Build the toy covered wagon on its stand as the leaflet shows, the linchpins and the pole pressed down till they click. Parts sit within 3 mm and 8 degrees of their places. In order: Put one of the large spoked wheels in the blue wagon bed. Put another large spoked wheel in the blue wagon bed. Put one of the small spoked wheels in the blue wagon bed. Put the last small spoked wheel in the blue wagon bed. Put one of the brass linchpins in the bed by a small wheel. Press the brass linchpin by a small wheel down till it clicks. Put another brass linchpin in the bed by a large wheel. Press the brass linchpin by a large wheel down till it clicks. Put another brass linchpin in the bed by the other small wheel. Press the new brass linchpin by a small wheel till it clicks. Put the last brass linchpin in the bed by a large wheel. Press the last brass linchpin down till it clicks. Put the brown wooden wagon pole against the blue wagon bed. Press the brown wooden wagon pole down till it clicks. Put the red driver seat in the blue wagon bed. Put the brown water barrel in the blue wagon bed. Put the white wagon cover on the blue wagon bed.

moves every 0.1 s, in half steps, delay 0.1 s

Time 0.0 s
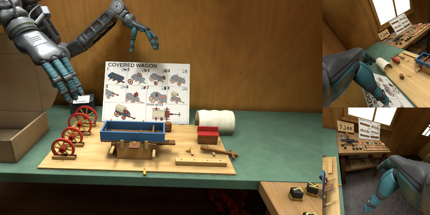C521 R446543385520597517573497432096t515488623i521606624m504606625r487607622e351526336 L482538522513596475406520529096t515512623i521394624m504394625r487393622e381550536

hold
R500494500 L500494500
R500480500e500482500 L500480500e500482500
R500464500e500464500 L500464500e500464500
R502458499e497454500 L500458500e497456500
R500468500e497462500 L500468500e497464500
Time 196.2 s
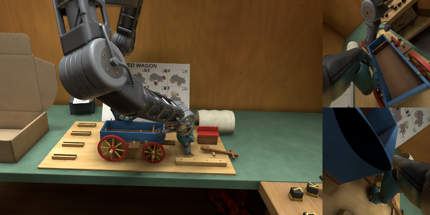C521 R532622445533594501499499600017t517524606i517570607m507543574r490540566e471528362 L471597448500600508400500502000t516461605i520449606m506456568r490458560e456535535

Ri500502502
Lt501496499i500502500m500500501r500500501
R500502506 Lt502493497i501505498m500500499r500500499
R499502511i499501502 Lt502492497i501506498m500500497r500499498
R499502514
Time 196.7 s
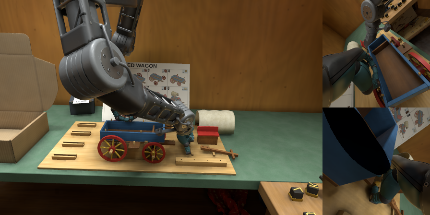C521 R532622446533594501499499600017t517524606i517570608m507543574r490540566e471529362 L471597449500600508400500502000t517459605i522450606m506456567r490458559e456535535

R498502513 Lm500500497r500499497
R499502511 Lm500499498
R498502513 Lt502493497m500499498
R499502514i499503501
R499502514 Li497504498
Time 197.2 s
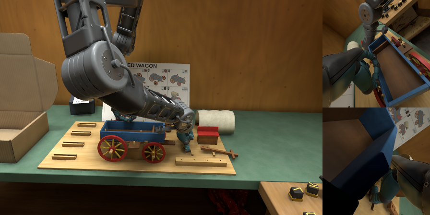C521 R531622449533595501499499600017t517524606i517569608m507543574r490540566e471530364 L471597449500600508400500502000t517459605i523452606m506455563r490457556e456535535

R499502514 Lt501497499i497501500m500499498r500499498
R499502511 Lt501499500i497499501m500499500r500500499
R499502514 Lt502500500m500501502r500501502
R500502516 Lt501499499m500501504r500501504
R499502514 Li500501499m500501504r500501504
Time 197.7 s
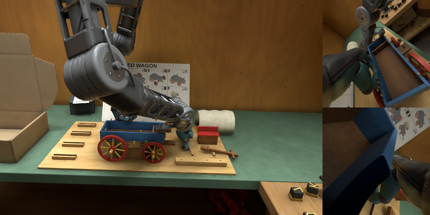C521 R531622453533595501499499600017t517524606i517570608m507543574r490540566e471531367 L471597448500600508400500502000t516461606i520450607m506456564r490458557e456535535

R501502510i500502500 Lt502494497i501504498
R499502508 Lt502492496i501506497m500500499r500500499
R501502510 Lr500499498
R499500508 Lt502492497i500506497m500500497r500499497
R500500506i500501501
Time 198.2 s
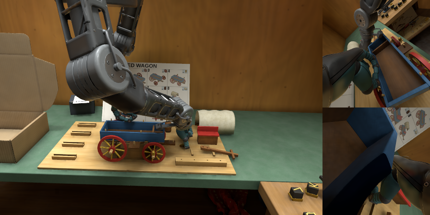C521 R532622455533595501499499600018t517524606i517571607m507543574r490540566e471532369 L471597449500600508400500502000t517459605i523451606m506456565r490457557e456535535

R498498504 Lm500499498
R500494500499498498500i500500501 Li497504498
R499490498499492498500i500499500
R500486497500488500500 Lt502495497i498504498m500500499r500499499
R500486497502482499500 Lt502500500i500501500r500499498
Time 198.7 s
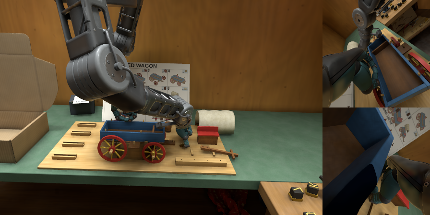C521 R531620455533594502494500600018t517524606i517570608m507543574r490540566e472531367 L471597448500600508400500502000t515459606i520450607m506455562r490457556e456535535

R502488499502478499500t500503500i500496500 Lt502500499m500501502r500500501
R500492497500476497500t500501500i500498499 Li499500500m500501504r500502503
R502496499502474496500t500501500i500497500e527486492 Lt501498499m500501505r500502504
R500498497503470495500i500498499 Lt501494497i500503498
R502498496503466495500t501503499i501495499m500500498r500500499 Lt502492496i501506497m500500499r500499500
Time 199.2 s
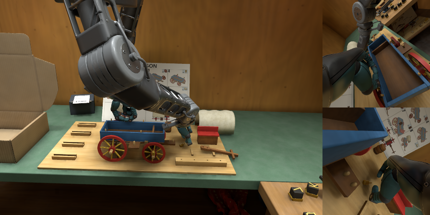C521 R531618455535593512471499596014t517526606i517567608m507543574r490540566e480527364 L471597448500600508400500502000t516460606i520450606m506456567r490458559e456535535

R503498497503464495500t500501500i500499500m500500501r500500501 Lr500499498
R502500499503464495500t500503499i500497499m500500499r500500499 Lt502492497i500506497m500500497
R500502497503464495500t500499500i500500501m500500501r500500501 Li497504498m500499498r500500498
R503500497502464493500t500503499i500497499m500500499r500500499 Lm500499498
R503498497503470495500t500500501i500500501m500500501r500500501 Li498505498r500499499
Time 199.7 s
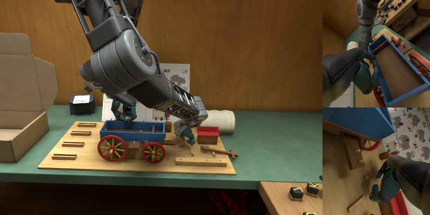C521 R532617455534590526442498582011t517528606i518564607m507543573r490540566e485525366 L471597448500600508400500502000t515459605i520450607m506455563r490457556e456535535

R503498500502478496500t500501501i500501501 Li501507496
Ri500502501 Lt503497498i501503498m500499498r500499498
R500500500500496500500 Lt502500500i499501500m500501500r500501500
Li499500500m500501502r500501502
Lm500501504r500502504
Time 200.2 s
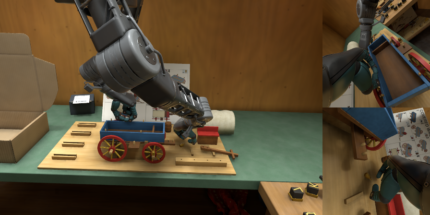C521 R532617455533589531434499575010t517529607i518565608m507543574r490540566e487525367 L471597448500600508400500502000t516460606i520450607m506455563r490457556e456535535

Lt501499499m500501504
Lt501496498i500502499m500500504r500501503
Lt502493496i501505497m500500501r500500501
R502502499 Lt502492496i501506497m500499498r500499499
Lm500500497r500499497
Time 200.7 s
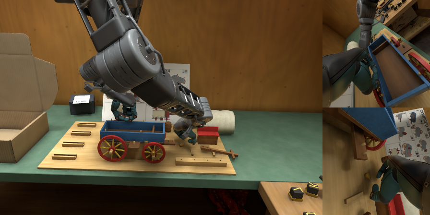C521 R532617455533589531434499575010t517529607i518565608m507543574r490540566e487525367 L471597449500600508400500502000t516459605i522450606m506456566r490458559e456535535

Lt502493497m500500497
R499500498 Lt502493497m500500498r500499498
hold
R497500497500502500500 Lm500499499
R492502494498508501500 Lt502497499i497501500m500499498r500499498
R486504491497516503500 Lt502500500i497499501m500499500r500500499
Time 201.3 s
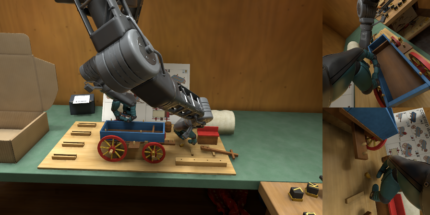C521 R532617455533589530435499576010t517529607i518565608m507543574r490540566e486525366 L471597449500600508400500502000t516459605i523451606m506455563r490457556e456535535

R482504489498518504500 Lt501500500i497499501m500501502r500501502
R482504489498518504500 Li499500500m500501504r500502504
R482504489498518504500 Lt501498499i500501500m500501504
R486508491497516503500 Lt502494497i501504498
R490516495498510501500 Lt502492496i501506497m500500499r500500499
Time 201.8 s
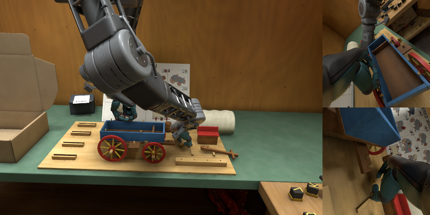C521 R527618451534591522448498586010t517529607i518565608m507543574r490540566e481525362 L471597448500600508400500502000t516460606i520450607m506456566r490458559e456535535

R495520497 Li500506497r500499498
R497514500500502500500 Li499506497m500500497
Lt502493497m500499498r500499498
R500502497
Rt500505500i500495501
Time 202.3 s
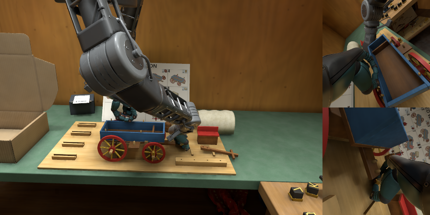C521 R527621451535592521451499587010t517529607i518565608m507543574r490540566e480526363 L471597448500600508400500502000t515459605i520450607m506455564r490457557e456535535

Ri500495500 Lm500500499
Lt503496498i501503498m500500498r500499498
Rt500502500i500495500 Lt502499500i500501500m500500499r501500500
Ri500495500 Li500500499m500501502r500501502
Lt502499500i499500500m500501504r500502504
